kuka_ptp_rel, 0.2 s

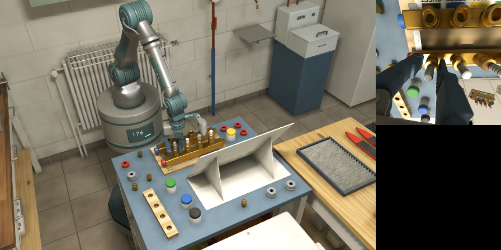R joints -11 27 121 -1 33 31, 477 84 954, 0 -1 -100, 33 94 -1, 34. Torso joints 226. Base. Camera 1512 -313 1973, -72 31 -63, 43 90 -5

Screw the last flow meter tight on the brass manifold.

PTP_REL {A1 -0.13, A2 -0.58, A3 1.18, A4 0.11, A5 -0.62, A6 -25.51}
